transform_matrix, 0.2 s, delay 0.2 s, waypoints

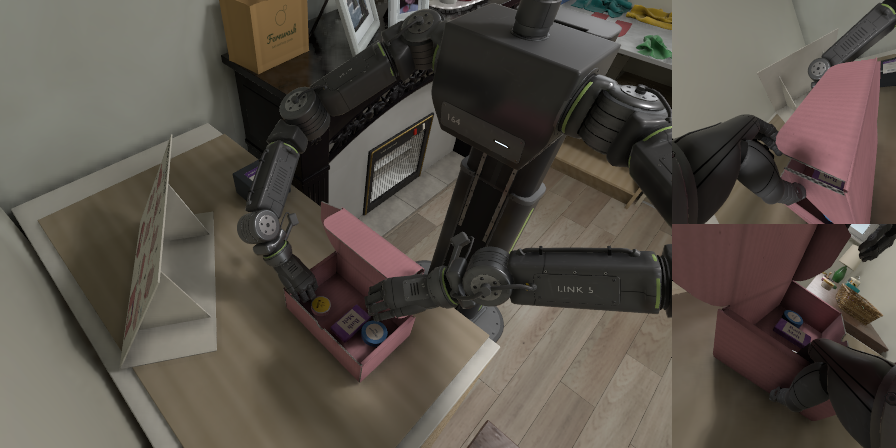R 506 -109 29, -20 -1 -98, -1 100 0, 5, tips 13 28 105, 18 45 105, 3 46 105, -11 46 103, -24 45 93. L 483 95 198, -5 -33 -94, -79 58 -16, 46, tips 11 -7 104, 18 -65 105, 3 -65 106, -11 -65 102, -23 -67 92. Base. Camera 828 316 824, -47 -49 -73, -74 68 2
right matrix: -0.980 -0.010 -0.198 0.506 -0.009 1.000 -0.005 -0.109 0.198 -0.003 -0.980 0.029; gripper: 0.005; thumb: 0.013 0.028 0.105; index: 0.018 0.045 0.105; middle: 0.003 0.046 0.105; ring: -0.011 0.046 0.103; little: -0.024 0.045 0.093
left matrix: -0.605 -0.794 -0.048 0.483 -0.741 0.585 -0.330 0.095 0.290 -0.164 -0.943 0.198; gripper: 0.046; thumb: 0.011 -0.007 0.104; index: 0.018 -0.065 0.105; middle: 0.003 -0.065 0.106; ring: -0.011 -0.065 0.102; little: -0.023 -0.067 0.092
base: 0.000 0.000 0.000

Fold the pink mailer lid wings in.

right matrix: -0.980 -0.001 -0.201 0.506 0.001 1.000 -0.006 -0.109 0.201 -0.006 -0.980 0.079; gripper: 0.011; thumb: 0.012 0.025 0.104; index: 0.019 0.049 0.106; middle: 0.003 0.050 0.105; ring: -0.010 0.050 0.103; little: -0.024 0.049 0.093
left matrix: -0.433 -0.900 -0.050 0.489 -0.860 0.429 -0.276 0.130 0.270 -0.076 -0.960 0.198; gripper: 0.041; thumb: 0.013 -0.012 0.105; index: 0.018 -0.063 0.105; middle: 0.003 -0.064 0.106; ring: -0.011 -0.060 0.102; little: -0.023 -0.062 0.092
base: 0.000 0.001 0.000
